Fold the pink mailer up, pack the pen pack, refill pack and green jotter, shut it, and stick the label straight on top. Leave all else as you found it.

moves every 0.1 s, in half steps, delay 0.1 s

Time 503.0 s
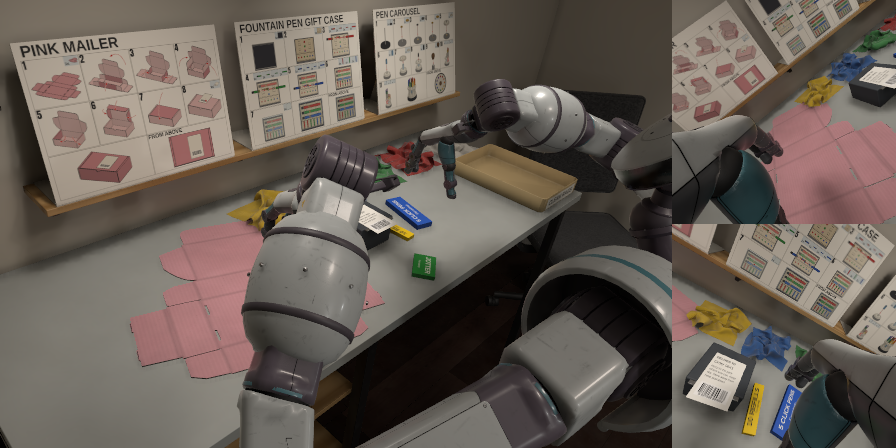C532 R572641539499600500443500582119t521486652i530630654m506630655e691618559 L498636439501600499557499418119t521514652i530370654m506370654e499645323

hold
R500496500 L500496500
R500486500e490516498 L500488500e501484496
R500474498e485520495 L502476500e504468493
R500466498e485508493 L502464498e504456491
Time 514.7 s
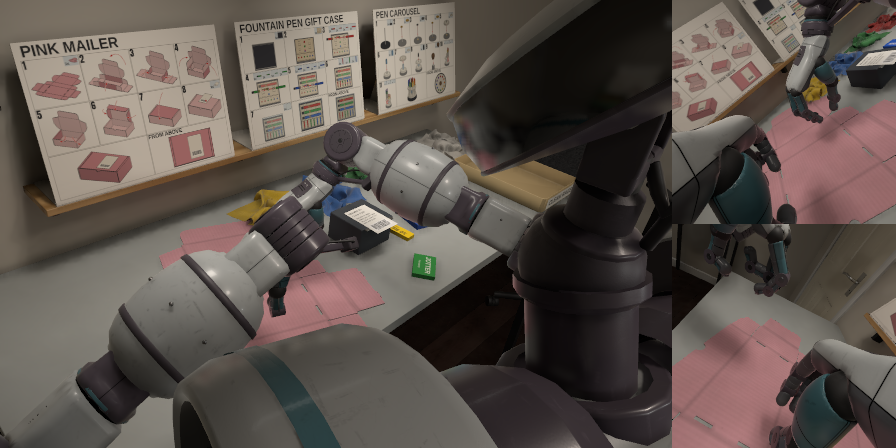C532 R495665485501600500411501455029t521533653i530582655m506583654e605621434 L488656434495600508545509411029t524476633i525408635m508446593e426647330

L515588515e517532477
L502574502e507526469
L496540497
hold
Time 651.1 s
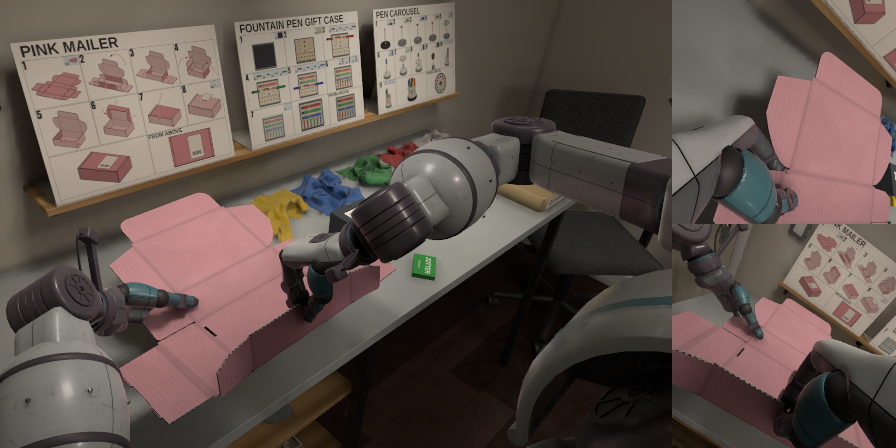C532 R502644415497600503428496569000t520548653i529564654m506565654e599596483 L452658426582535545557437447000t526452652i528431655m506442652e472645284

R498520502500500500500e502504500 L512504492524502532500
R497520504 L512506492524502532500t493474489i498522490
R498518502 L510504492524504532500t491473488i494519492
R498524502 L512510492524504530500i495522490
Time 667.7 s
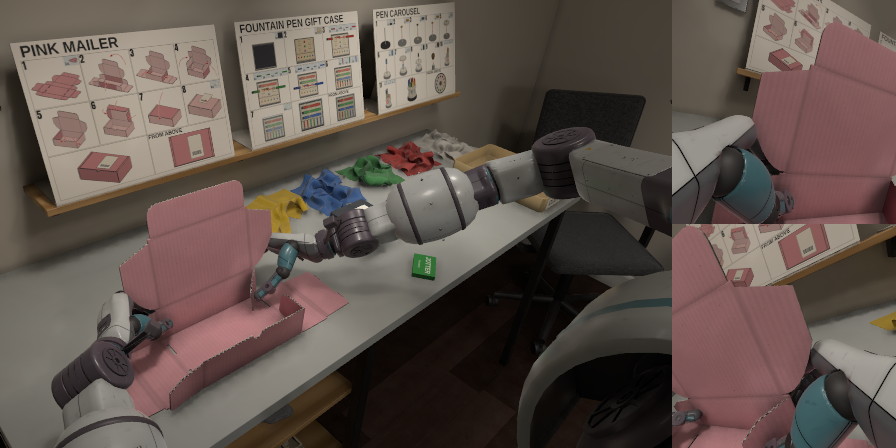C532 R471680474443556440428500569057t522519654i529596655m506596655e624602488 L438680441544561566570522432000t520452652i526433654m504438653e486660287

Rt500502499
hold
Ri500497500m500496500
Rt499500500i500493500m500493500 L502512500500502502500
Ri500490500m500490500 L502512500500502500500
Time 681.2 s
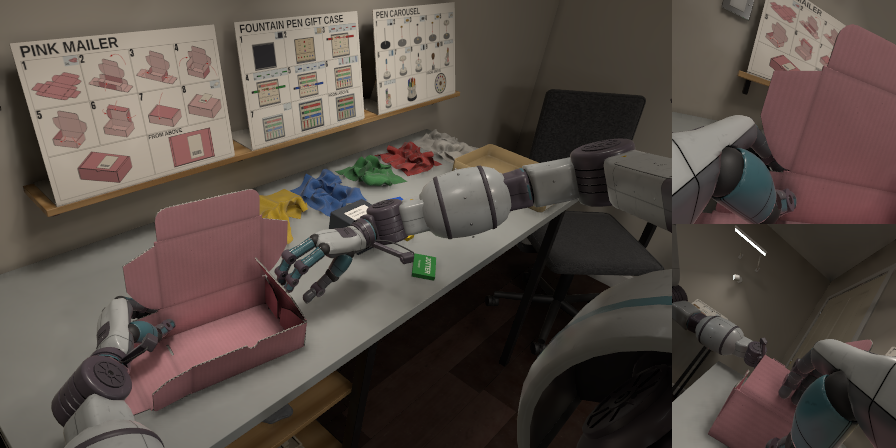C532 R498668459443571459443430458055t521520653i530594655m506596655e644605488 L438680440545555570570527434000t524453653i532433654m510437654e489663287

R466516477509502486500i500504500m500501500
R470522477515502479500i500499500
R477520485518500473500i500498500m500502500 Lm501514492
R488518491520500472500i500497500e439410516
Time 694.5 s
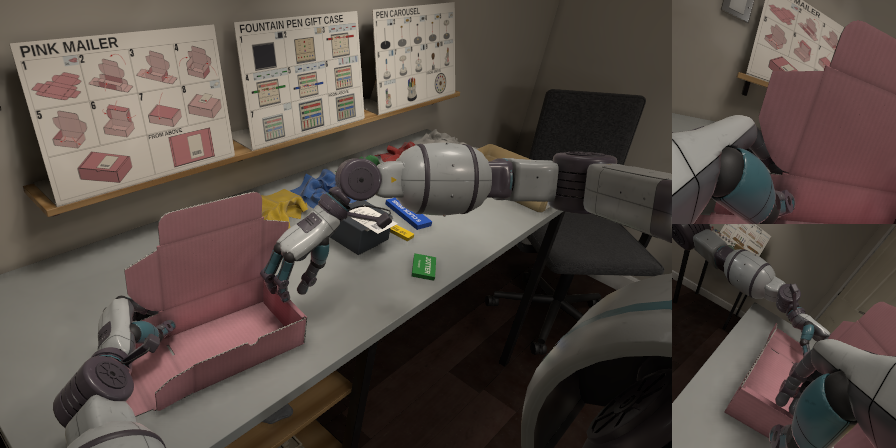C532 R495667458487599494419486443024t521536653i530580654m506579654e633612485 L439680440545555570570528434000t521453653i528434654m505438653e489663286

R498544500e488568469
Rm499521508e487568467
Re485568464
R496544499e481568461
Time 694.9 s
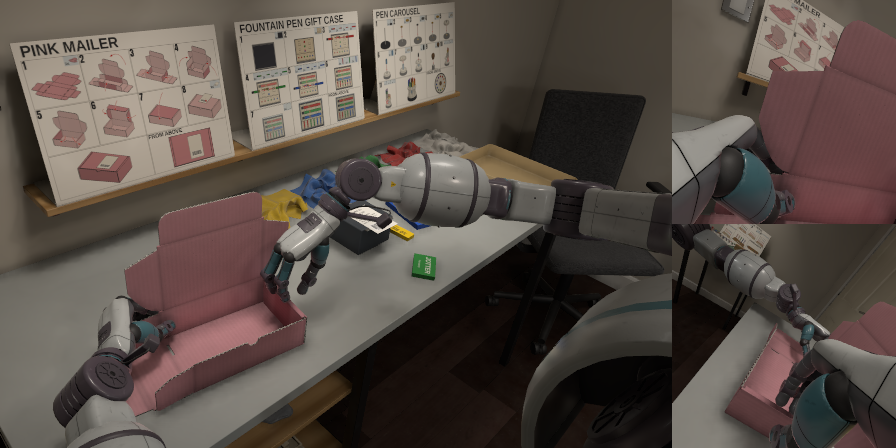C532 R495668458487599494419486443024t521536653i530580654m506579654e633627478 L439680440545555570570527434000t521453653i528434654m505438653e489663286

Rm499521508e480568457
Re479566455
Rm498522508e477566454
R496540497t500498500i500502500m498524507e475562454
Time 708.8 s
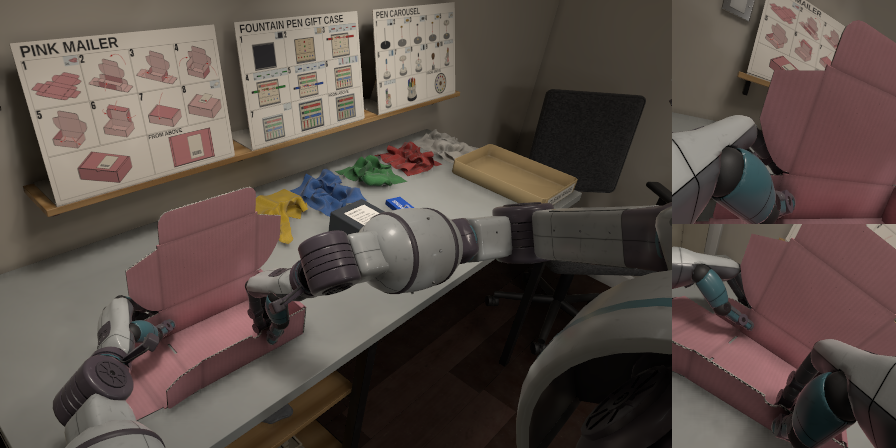C532 R486676435499600501432499574000t522547653i529564655m506565654e607633471 L438680440545555570570527434000t521453653i531434654m505439652e489663286

R500506500i500478490m501489495 Lt500501500i500501500m500501500
R500510500 Li500499500m499500500
R502512500 Lm500500499
R500514500 Lt499500500i500500499m500500499
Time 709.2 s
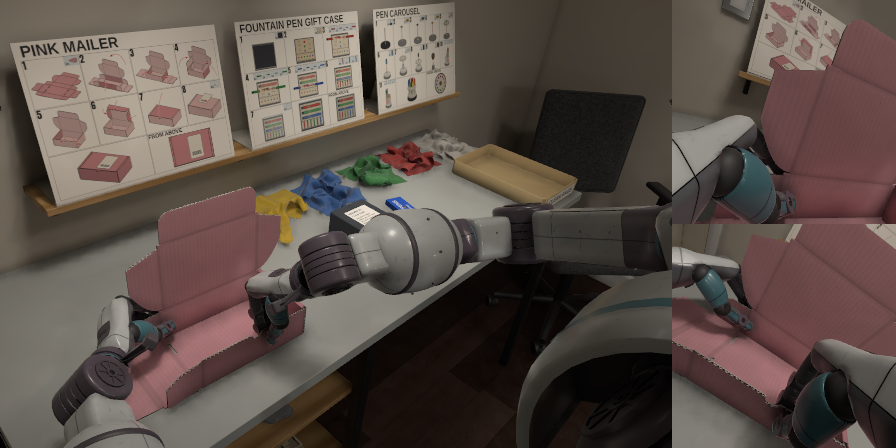C532 R486676435499600501433498574000t521547653i530564655m505564654e607633470 L438681440545556570570526434000t522455653i531432655m504437653e488663286

Lt499501499i500500499m500499499
Lt499505500i500496500m500495500
Lt500510500i500490500m500488500
Lt500508500i499490500m501485501
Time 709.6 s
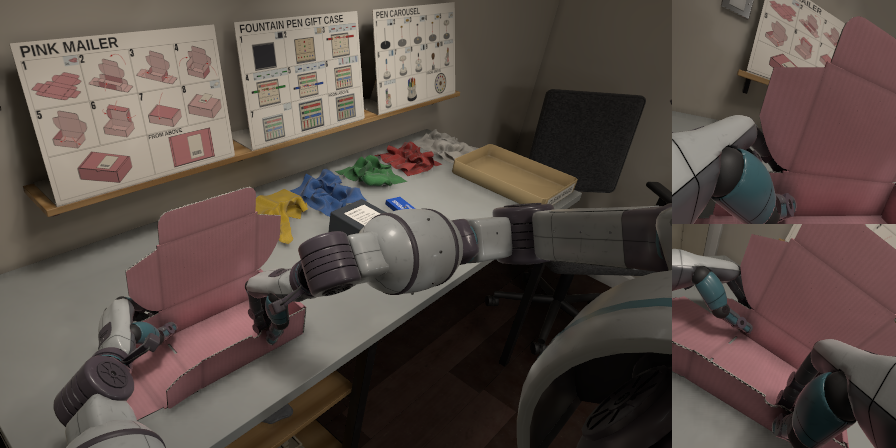C532 R486676435499600501433498574000t521547653i530563655m505564654e607633470 L439681440545556570570526434006t521458653i531429654m504434653e489663286

Lt500503500i499494500m501490501
Lt500499500m501496501
Lm501500501
L498502502
L487496493t500504500i500496500m500495500
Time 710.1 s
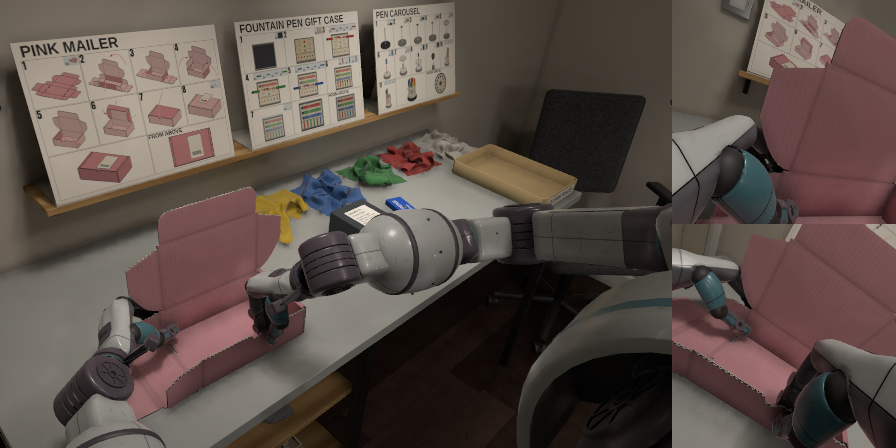C532 R486676435499600501433498574000t521547653i530563655m505564654e607633470 L438681440545556570570527434021t521463653i530421654m505421654e489663286

L470488477t500507500i500494500m500493500
L456482464
L453482462496502497500
L447482458491504494500
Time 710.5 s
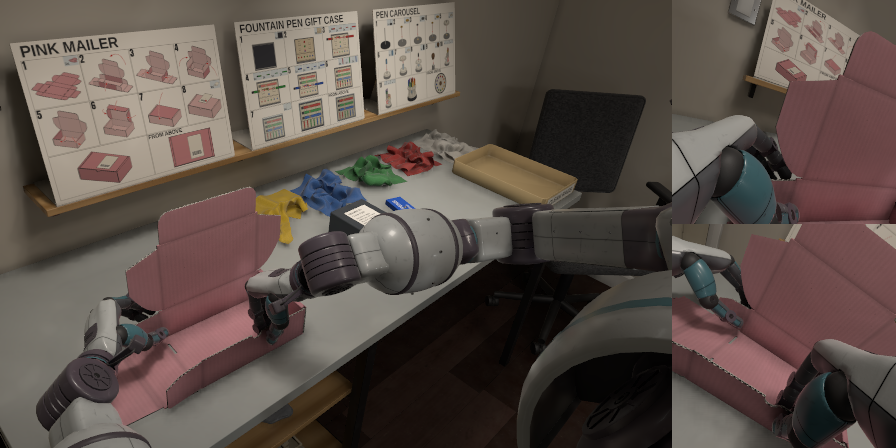C532 R486676435499600501433498574000t521547653i530563655m505564654e607633470 L432678435545556570570526434033t521469653i530416654m506415654e486660283

L442482455482506488500
L439490459477508483500
L433494468477508481500
L431510488481506482500
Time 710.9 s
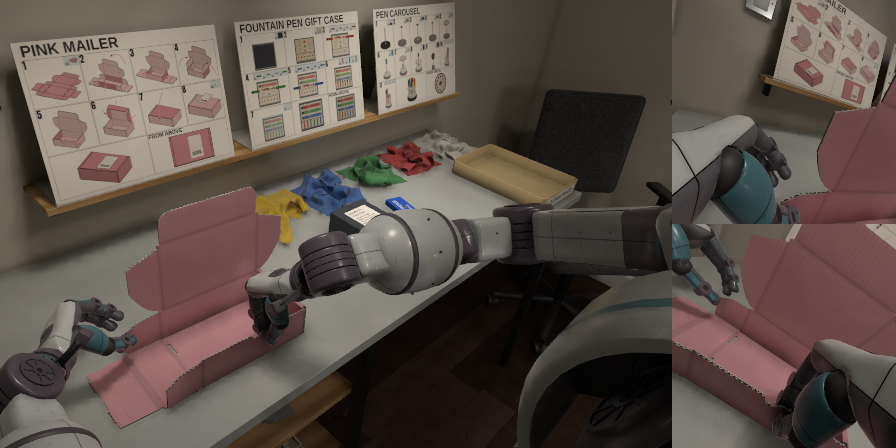C532 R486676435499600501433498574000t521547653i530563655m505564654e607633470 L420675425554559560569510428034t521469653i530415654m506415654e476650284

L435526519493502484500
L455532531500500488500
L479518520
hold
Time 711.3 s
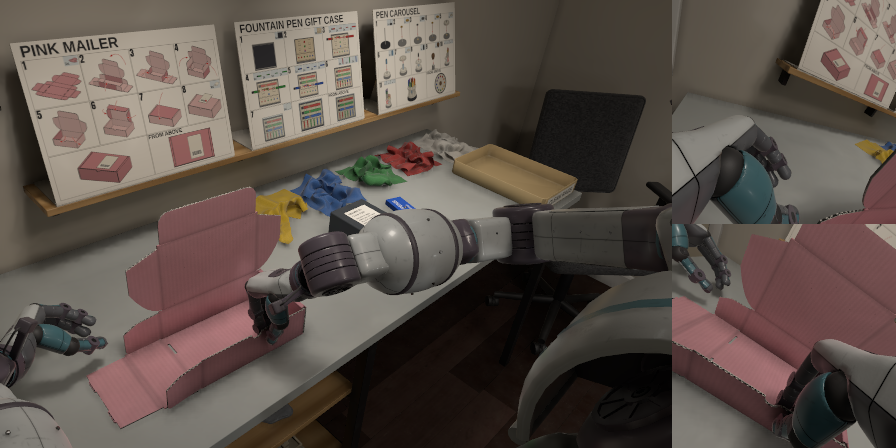C532 R486676435499600501433498574000t521546653i530563655m505564654e607633470 L409679427562555556567500426034t521469653i530415654m506415654e472647296

R502514498 L500502498498500502500
hold
hold
L508508522t500504500i500496500m500496500
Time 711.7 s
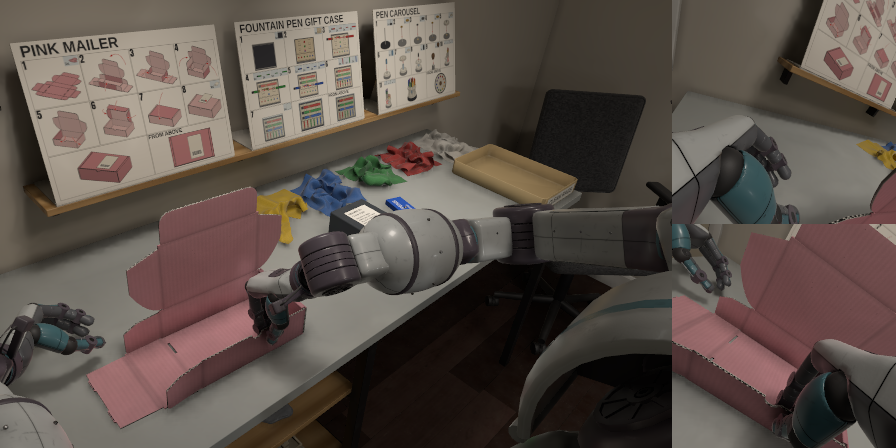C532 R486676435499600501433498574000t521546653i530563655m505564654e607633470 L408679427562556556567499426034t521469653i530415654m506415654e472647297

L518512541t500508500i500492500m500493500
L522514550t500510500i500489500m500490500
L522512543e506504522
L528508512e507508485
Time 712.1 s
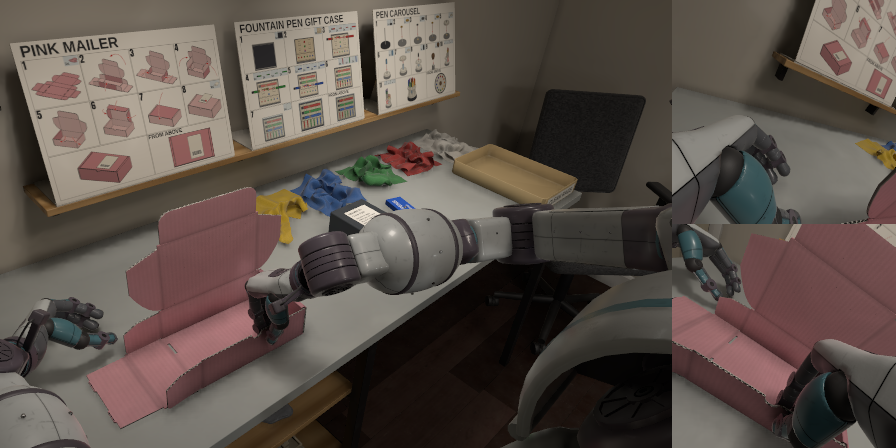C532 R486676435499600501433498574000t522546653i530563655m505564654e607633470 L412681434562556555567499426048t521476653i530408654m506408654e473648302

L535504477e513514449
L539502461
L544498466
L550502476t501502501
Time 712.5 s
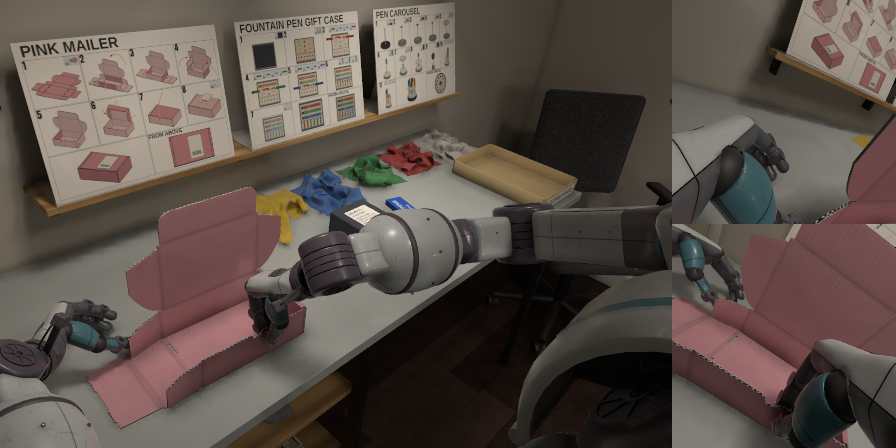C532 R486676435499600501433498574000t522546653i530563655m505564654e607633470 L420681431561556556568499426055t521479653i530404654m506404654e476651291

L554502487
L551502498
L553502511
L548502524
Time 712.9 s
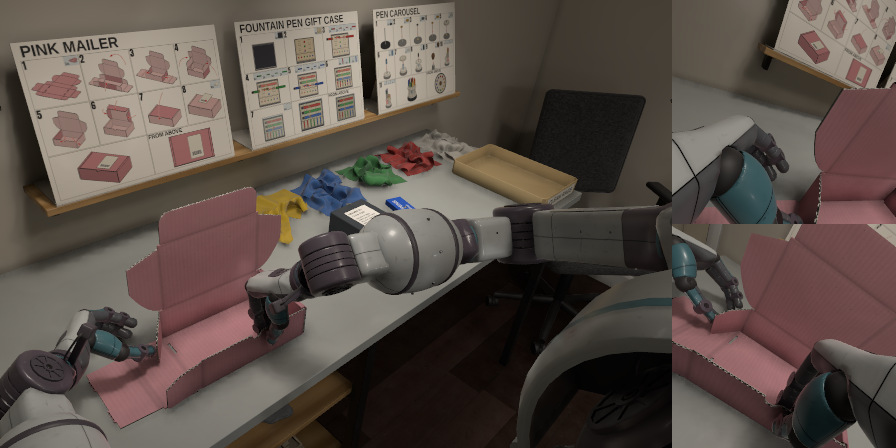C532 R486676435499600501433498574000t522546653i530563655m505564654e607633470 L432682429561556556568499426056t521480653i530403654m506404654e479654284

L542502533
L530502543t500501500
L517502548e497502532
L504502531
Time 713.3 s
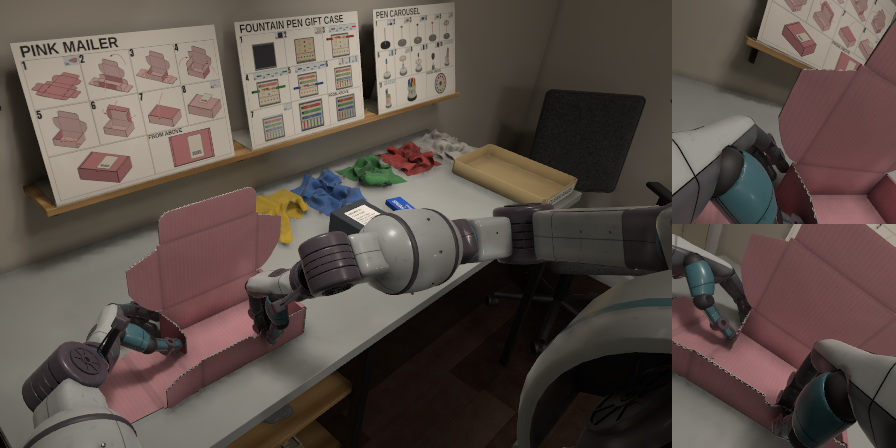C532 R486676435499600501433498574000t522546653i530563655m505564654e607633470 L439682435561556555567499426057t521481654i530403654m506404654e480655287

L500500512
hold
hold
Lt501498499
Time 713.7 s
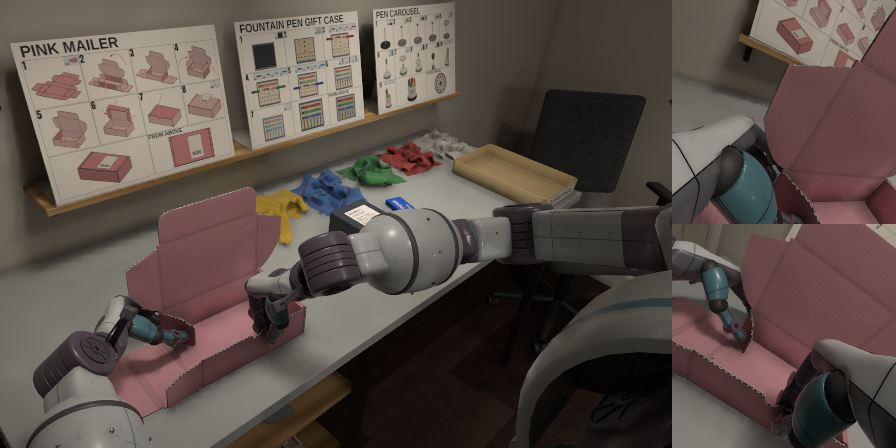C532 R486676435499600501433498574000t522546653i530563655m505564654e607633470 L440681439561556555567499426058t521482654i530403654m506404654e480655290

hold
L498504502
hold
L498504502t500498500
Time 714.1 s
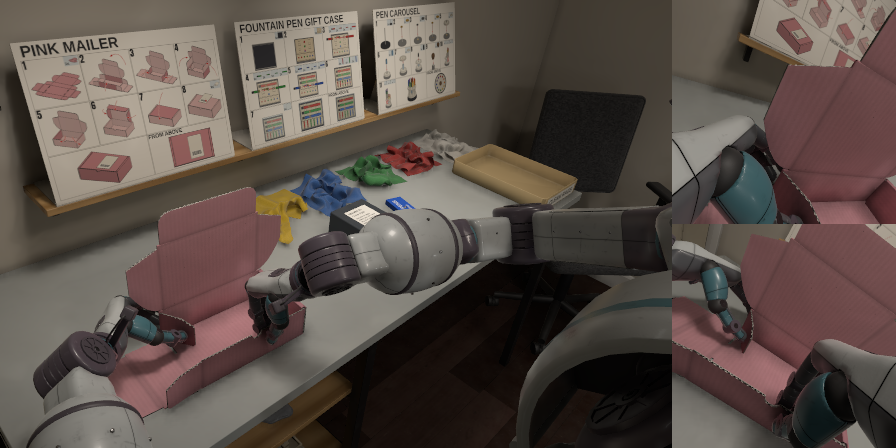C532 R486676435499600501433498574000t522546653i530563655m505564654e607633470 L440682439561556555567499426057t522481653i530403654m506404654e480655290

hold
hold
Lt500499501
Lt500500501i500503500m500504500
Li500506500m500507500
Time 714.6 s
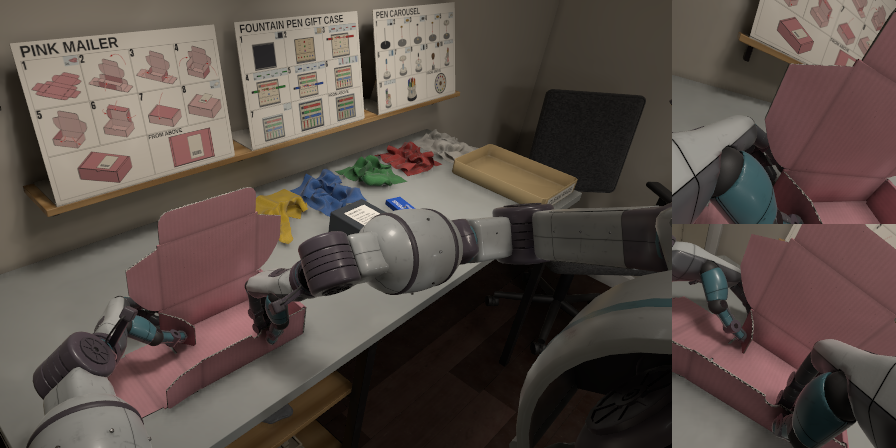C532 R486676435499600501433498574000t522546653i530563655m505564654e607633470 L440682439561556555567499426056t522480653i530404654m506404654e480655290

Li500509500m500510500
Li500511501m500510500
Li500511501m500511500
Li500511500m500511500
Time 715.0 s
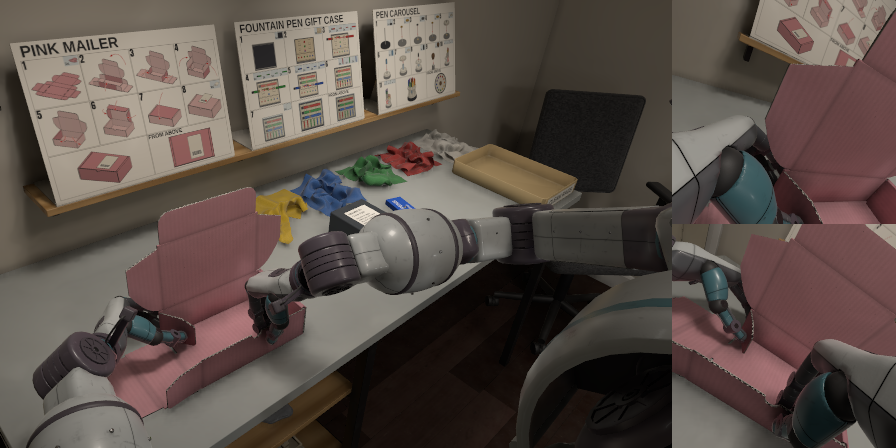C532 R486676435499600501433498574000t522546653i530563655m505564654e607633470 L440682439561556555567499426045t521481654i530414655m506416655e480655290

Lm500510500
Li500507500m500505500
Lt500496500i500501500m500500499
Lt500491499i500503499m500500499
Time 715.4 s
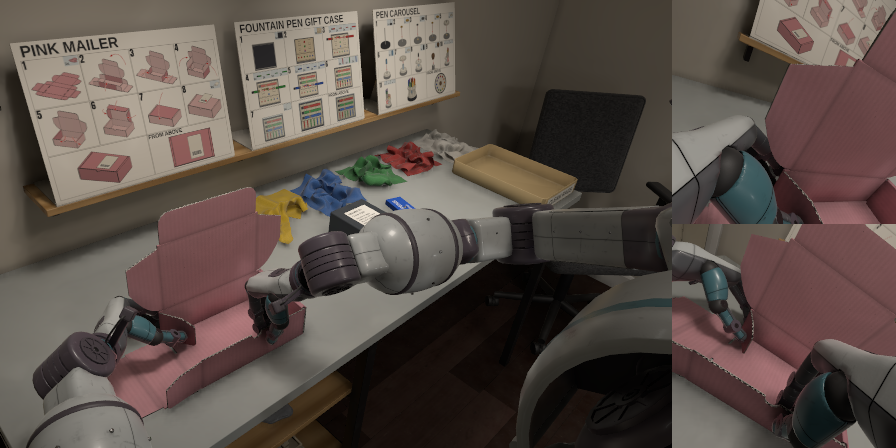C532 R486676435499600501433498574000t522546653i530563655m505564654e607633470 L440682439561556555567499426034t521480654i530425655m506426654e480655290

hold
Lt500491499i500504499m500503500
Rt503530487m501491495 Li500504499m500504500
Lt501494500i500506499m500504500
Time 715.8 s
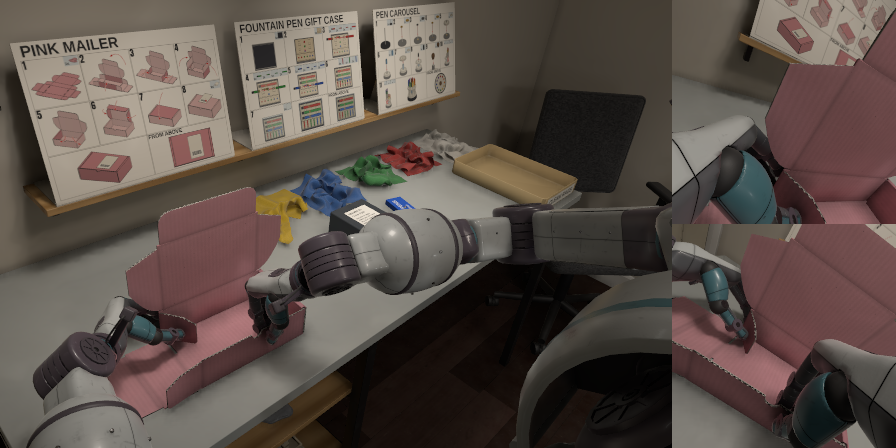C532 R486676435499600501433498574000t522546653i530563655m505564654e607633470 L440682439561556555567499426025t521472653i530427654m506426654e480655290

Lt501494499i499507499m500505499
Lt501493499i499508499m500506499
Lt501492499i500509498m501507499
Lt500492499i500509497m501507498
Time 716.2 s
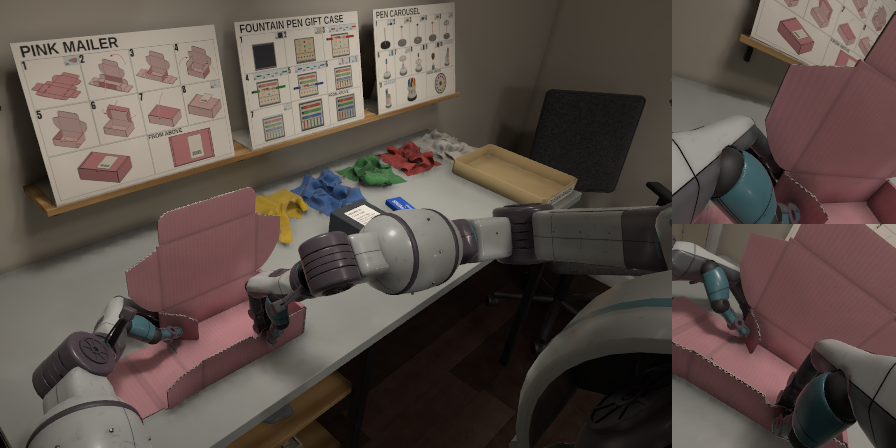C532 R486676435499600501433498574000t521546653i530563655m505564654e607633470 L439682439561556556568499426015t522466652i530431654m506431654e480655290

Lt500492499i500510497m501507498
Lt500492498i499509497m500507498
Lt500492498i500509497m500506498
Lt500492498i500509497m500506498
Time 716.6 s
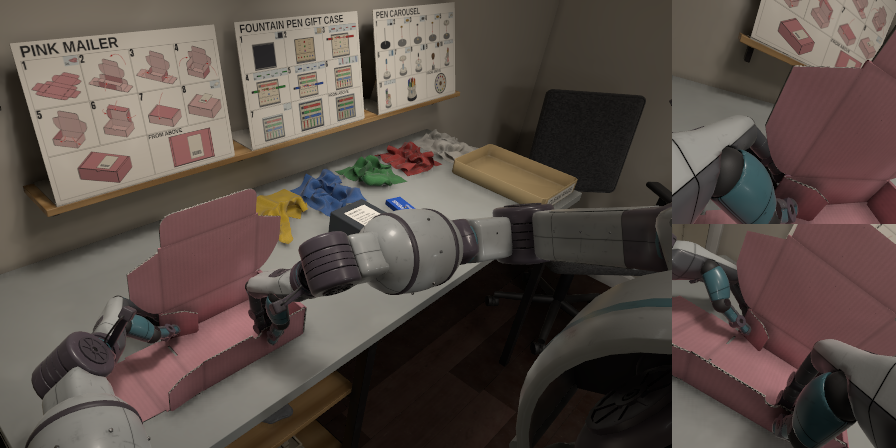C532 R486676435499600501432499574000t521546653i530563655m505564654e607633470 L439682439561556556568499426005t522461652i529436653m506435654e480655290

Ri499480491 Lt500492498i500509497m500506498
L504502503500500500500t500492498i499509497m500506498
Lt500493498i499507498m500505498
Lt500496499i500504499m500503499
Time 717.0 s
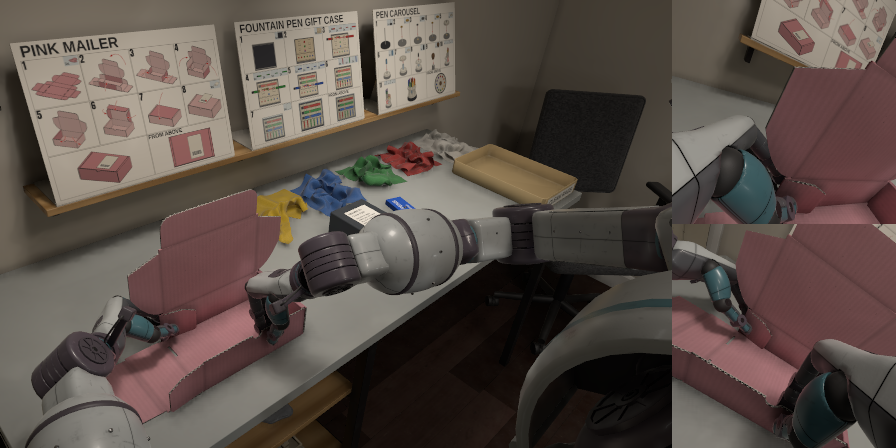C532 R486676435499600501432499574000t520546653i527563655m505564654e607633470 L439682439561556556568500427002t521460652i530438654m505437654e480655290

Lt500499500i500502499m500502499
Lt500501501i500501500m501501500
Lt500502501i500500501
L504504501t500503500
Lt500502500i500500499m500501499
Li500500499
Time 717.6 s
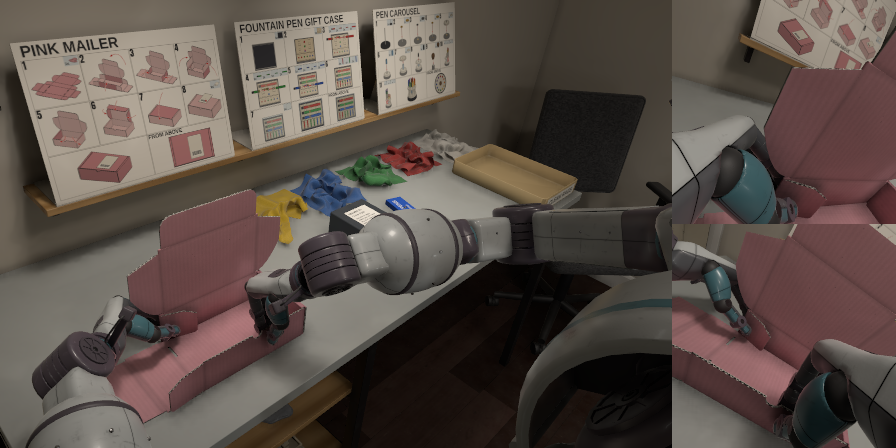C532 R486676435499600501432499574000t520546653i527563655m505564654e607633470 L439682439561556556568500426007t521463653i530436655m506436654e480655290

hold
Lt501500500m500501500
hold
Lt501501500m500501500
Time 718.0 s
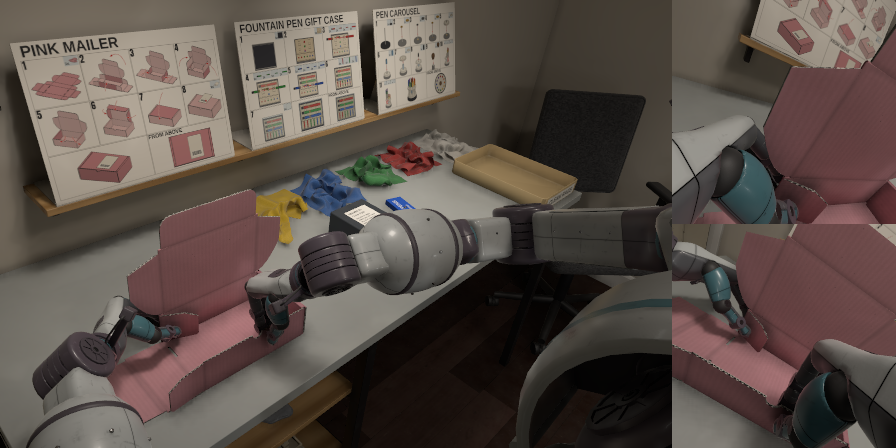C532 R486676435499600501432499574000t520546653i527563655m505564654e607633470 L439682439561556556568500426008t521464653i530435654m506436654e480655290

hold
hold
hold
L484502487m500501500
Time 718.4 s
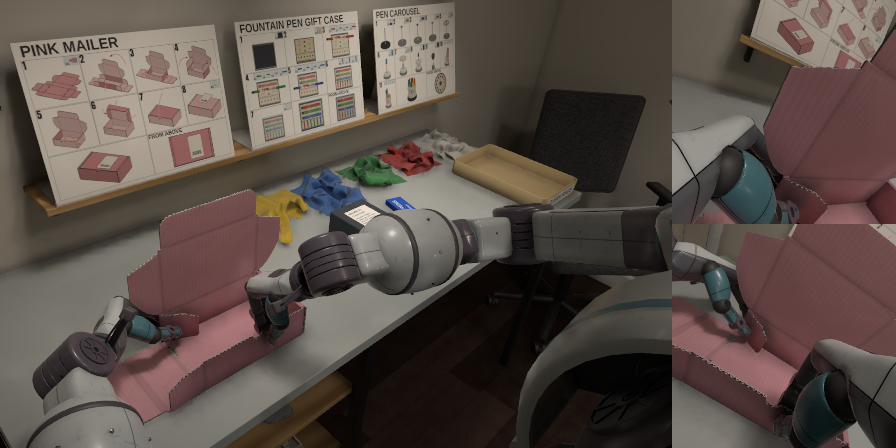C532 R486676435499600501432499574000t520546653i527563655m505564654e607633470 L440682439561556556568500426010t521466653i530435654m506435655e480655290

L470502469i500501500m500501500
L460502459t499500500i500499500m500500499
L463500453t500501500m500499500
L473494433t500502500i500499500m500498500
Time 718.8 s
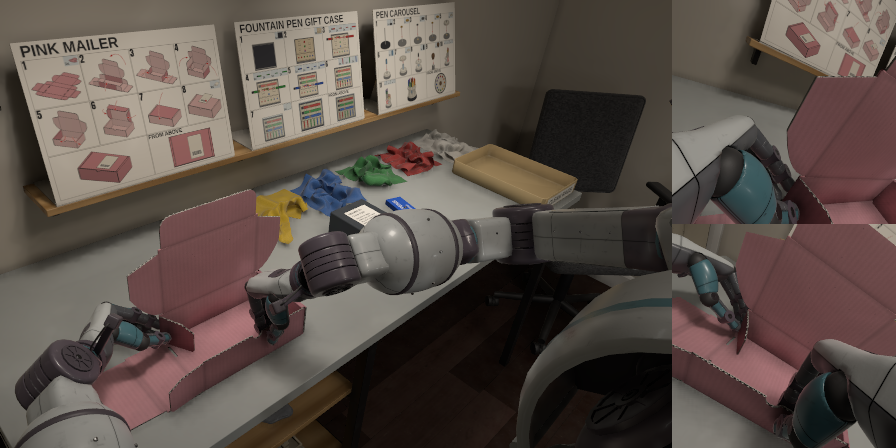C532 R486676435499600501432499574000t520547653i527563655m505564654e607633470 L434682434561556556568499426010t521466653i530434655m506436655e479654287

L488490412t500504500i500492500m500492500
L497488397498500502500t500506500i500485500m500486500
L503486396t500509500i500484500m500485499e509476400
Rt504530487i502479490m501491496 L520490402t500510500i500485500m500484500e515476399
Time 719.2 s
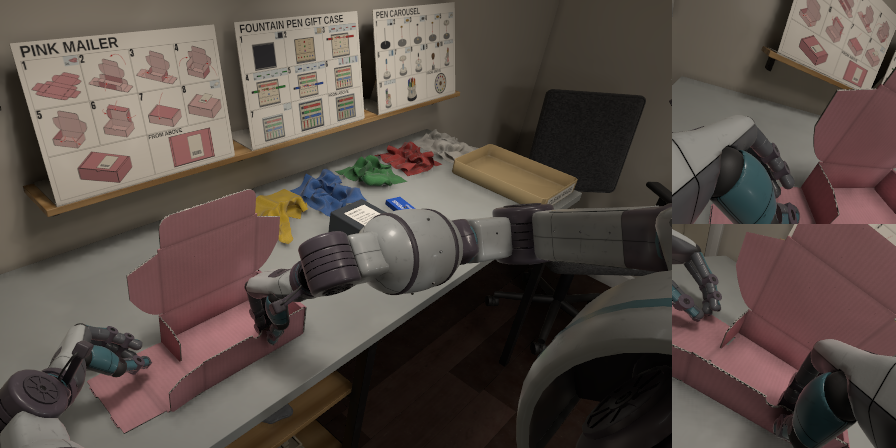C532 R486676435499600501432499574000t520547653i527563655m505564654e607633470 L431680416560557556568500427022t521470653i530427654m506428654e480652272

L540496408500502500500t500507500e525478399
L558504416t500502500e533480401
L567504422
L573506425t500498500
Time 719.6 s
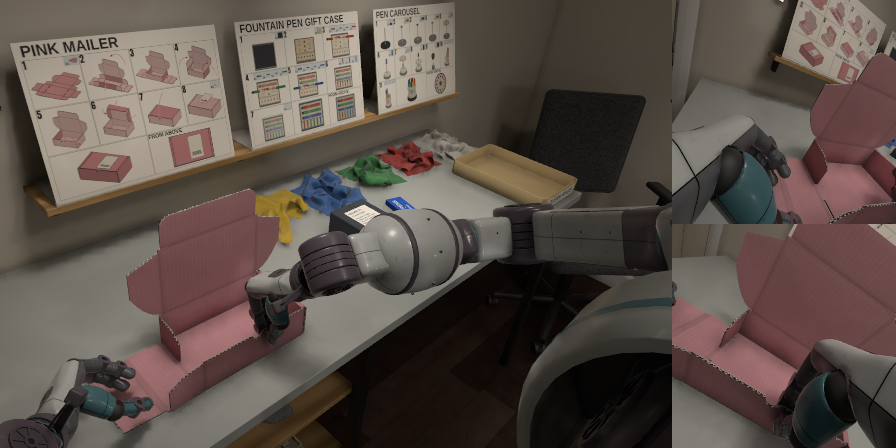C532 R486676435499600501432499574000t520547653i528563654m505564654e607633470 L439678395559558556568500427046t521478653i530412654m506412654e485647249

L571506433t500497500
L565510471
L555514511t500497500
L534516542t500497500
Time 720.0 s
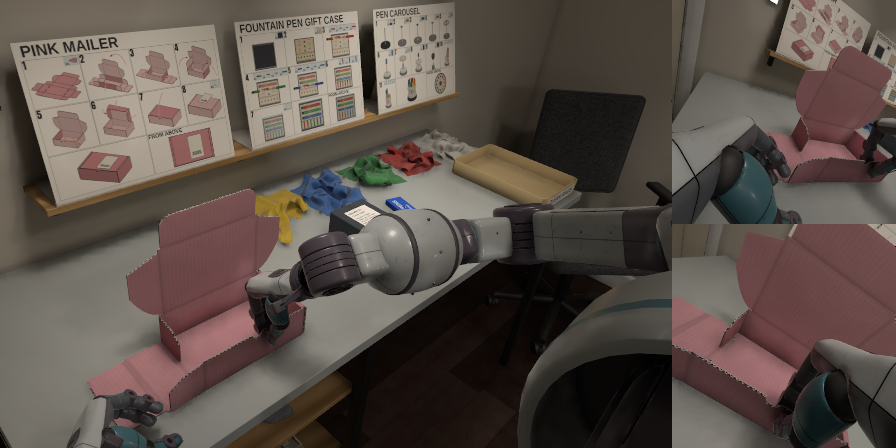C532 R486676435499600501432498574000t520547652i528563655m505565655e607633470 L454680382559558556568500427043t521476653i530412654m506412654e493642232

L512512551
L485506554
L466504556
L465502560
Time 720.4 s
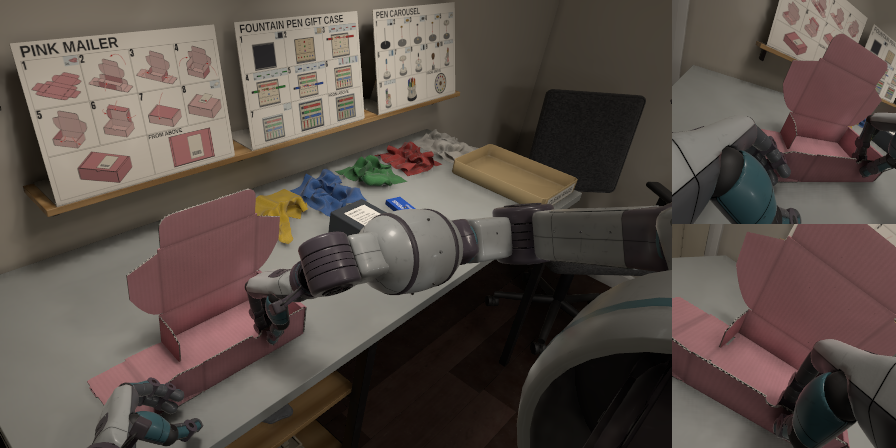C532 R486676435499600501432498574000t520547652i528563654m505565655e607633470 L456682393561557555568500426041t521473653i530413654m506412654e490648243

L478502565
L499502565
L522502560i500498501
L543502550
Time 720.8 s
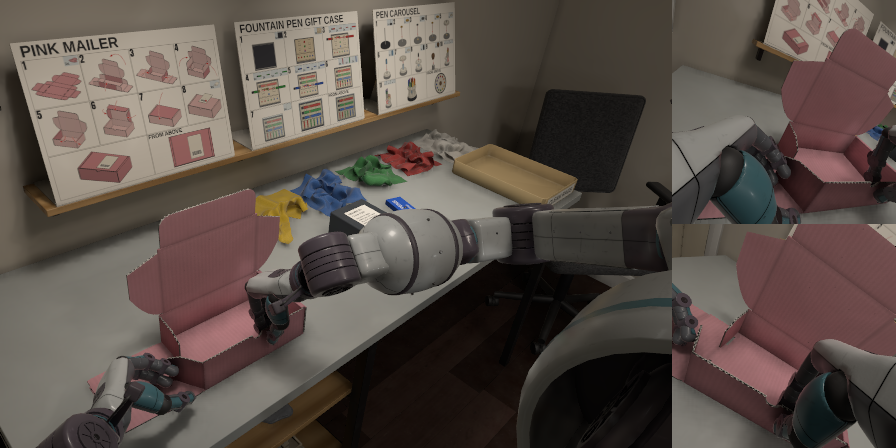C532 R486676435499600501432498574000t520547652i528563654m505564655e607633470 L454682407561557555567499426040t521473653i530413654m506412654e488653255

L555500540i500498501e503510513
L563502529
L561500521
L541502510
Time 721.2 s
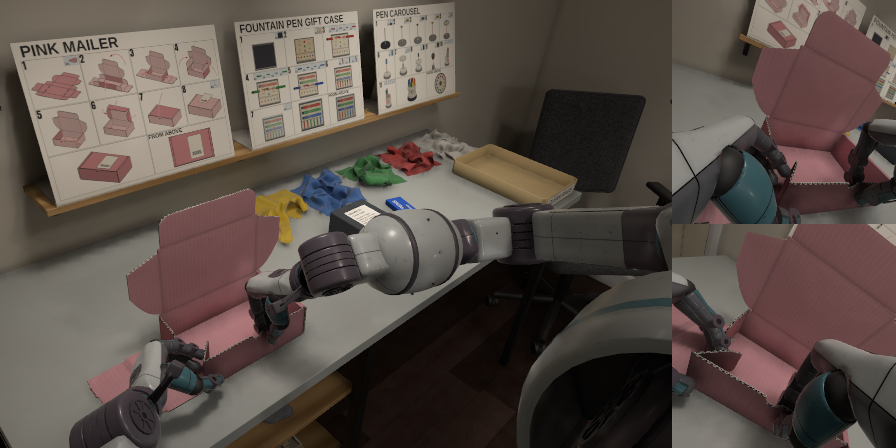C532 R486676435499600501432498574000t520547653i528563654m505564655e607633470 L464682414560558555568500426041t521473653i530411655m506412654e488654257

hold
Li500501499
hold
hold
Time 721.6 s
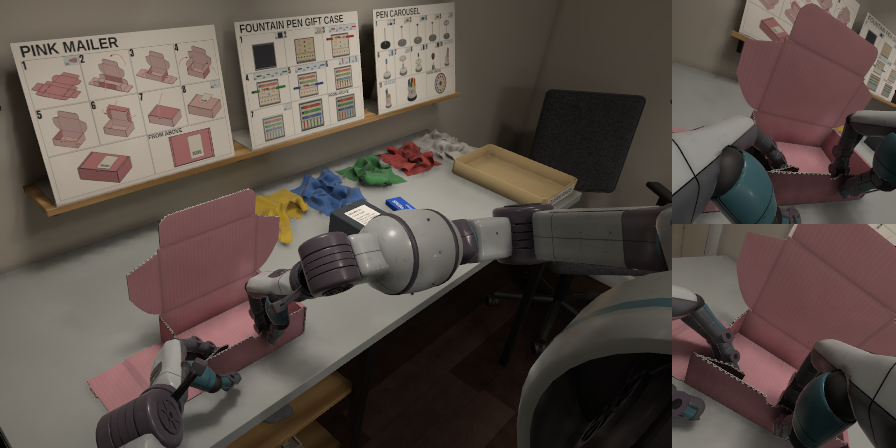C532 R486676435499600501432498574000t520547652i528563654m505564655e607633470 L470682415560558555568500426041t521473653i530411655m506412654e490655257

L500502502t500499500m500502500
L497502504t500496500m500505500
L497502504t500492500i500499500
L499502504t500491500i500499500m500505500
L499502506t500497500m500505500
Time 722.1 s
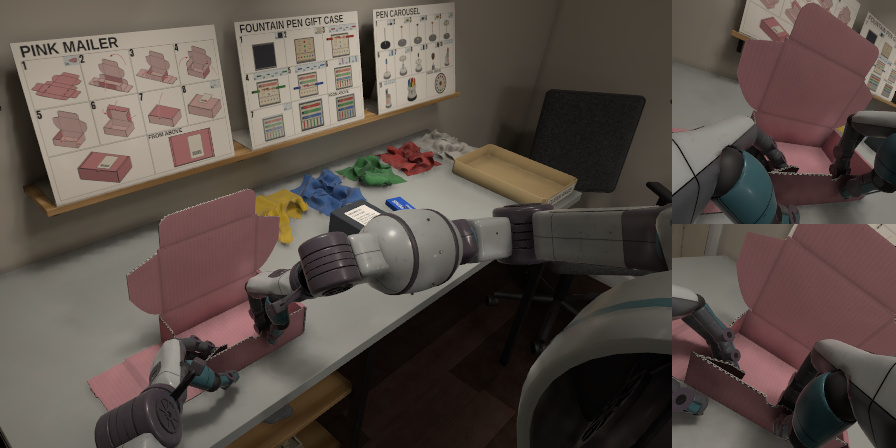C532 R486676435499600501432498574000t520547652i528563654m505564655e607633470 L469682416560558555568500426034t521467653i530410654m506416654e490656257

Lt500498500m500501500
L497500504t500501500
L499500504t501495499i500505499m500502499
Lt501484496i500511498m500506498
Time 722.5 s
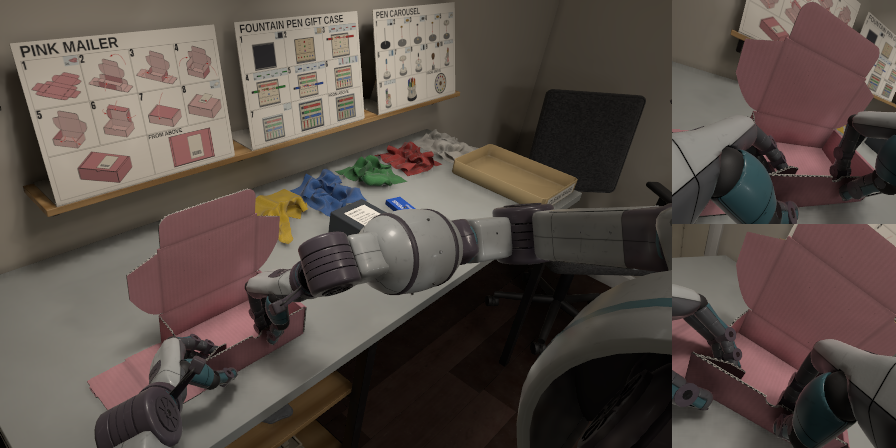C532 R486676435499600501432498574000t520547652i528563654m505564655e607633470 L469682416560558555568500426030t521465653i530410654m506418655e490656258

L500502502t503474492i500518496m500510497
Lt502477491i500516496m500508497
Lt502480493i500513497m500508498
L494500501t501488496i500506499m500505499
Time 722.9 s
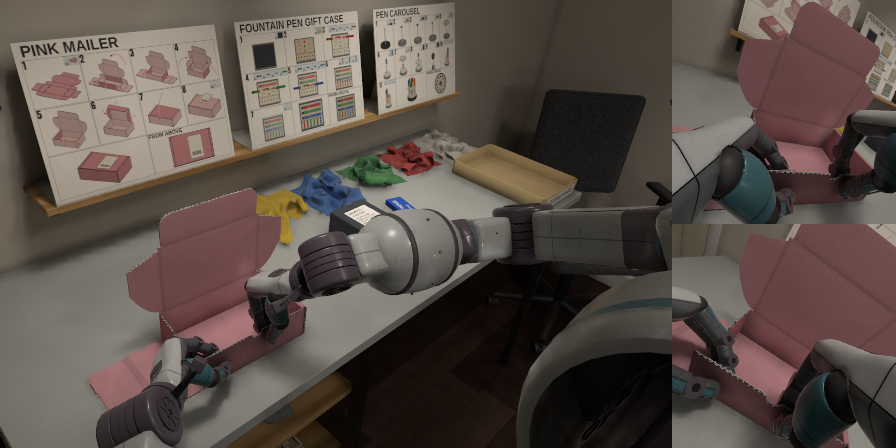C532 R486676435499600501433498574000t520547652i528564655m505565655e607633470 L469682417560558555568500426004t523449649i530424652m506426652e490656258

L485500493t500496499i500502500m500501500
L473500484t500501500i500499500m500499500
L461500473i500498499m500498499
L454500466t500500499i500497500m500497500
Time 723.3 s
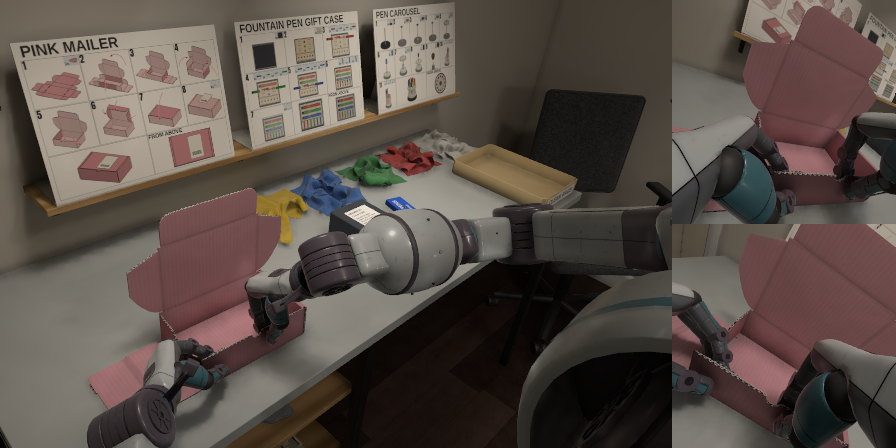C532 R486676435499600501433498574000t520547652i528564655m505565655e607633470 L466682414560557555568500426007t523452651i530424652m506426652e489655257

L446500454t500499499m500497500
L440498447t500500499i500497500m500496500
L427488450498500502500t499510501i500491501m500490501
L423478459495500505500t499518503i500486502m500487502
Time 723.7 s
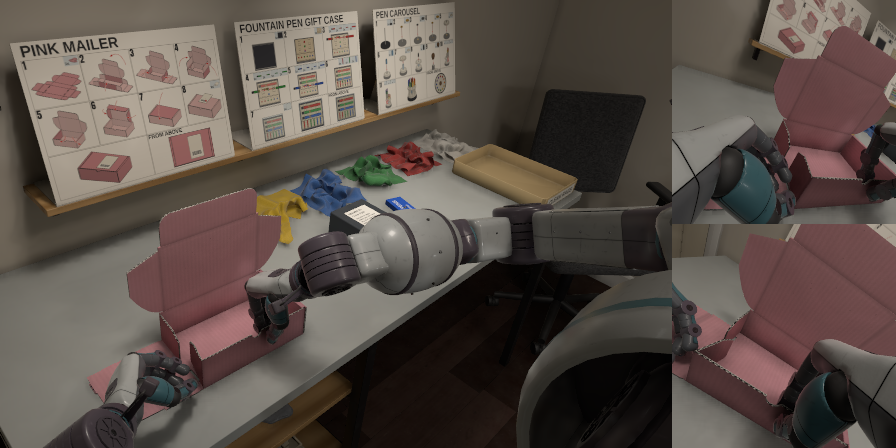C532 R486676435499600501433498574000t520547652i528564655m505565655e607633470 L452681403560558555568500426016t523455650i530419652m506420652e487649251

R502510500 L414462472492500509500t499522503i500483502m500485502
R502508500 L414456480490500508500t499517502m500489501
R502506500t502530487 L411450484490500510500t499511501
R502504500 L411450484489500512500i500499500
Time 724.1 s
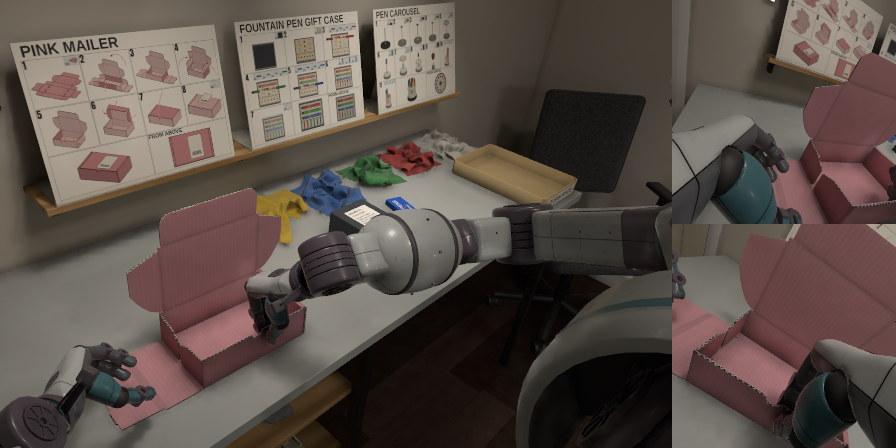C532 R486676435499600501433498574000t520547652i528564655m505565655e607633470 L433672398556565551568499426054t521478653i530402654m505405654e479642252

R502502500 L411450484489500512500i500501500
L419454485490500510500i500502500
L451472492
L482492496
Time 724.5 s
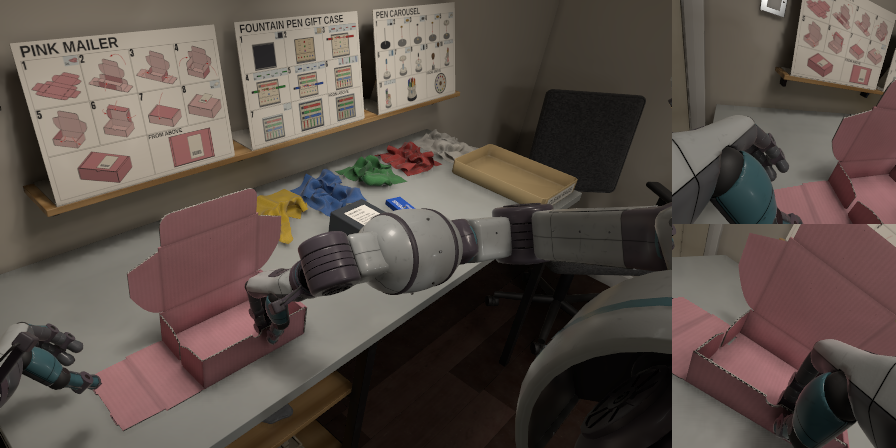C532 R486676435499600501433499574000t520547652i528564655m505565655e607633470 L418663395552571547568499426056t521480653i530403654m505404654e473636256

hold
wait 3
L502500500
hold
hold
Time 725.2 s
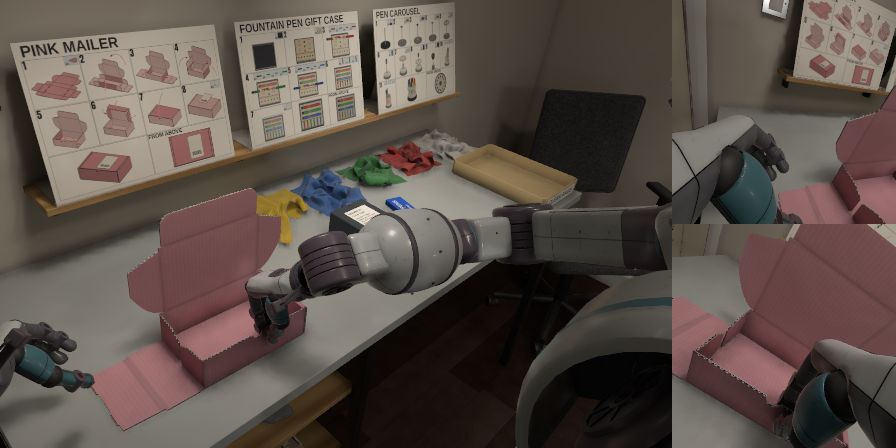C532 R486676435499600501433499574000t520547652i528564655m505565655e607633470 L417663394552572547568499426056t521480653i530404654m505404654e472635256

hold
R504498503497500504500 L502500498
R505494505492500509500 L505498495500498502500
R507488508489500512500 L508496493
R511484508487500514500 L509494494500498500500e501490484
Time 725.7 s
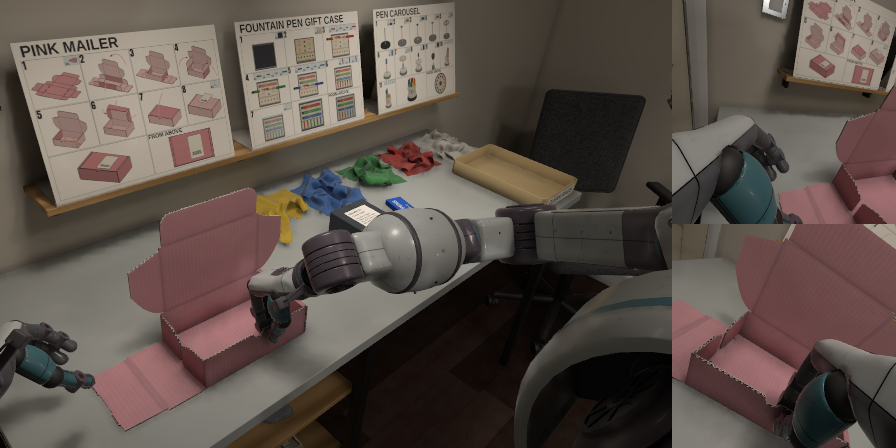C532 R486675435496600499433499574000t520547652i528564655m505565655e609633471 L417663394551572547568500427056t521480653i530404654m505404654e472635255

R511486508485500513500 Le500492490
R511488508485500513500
R508488510487500514500
R507492508490500510500
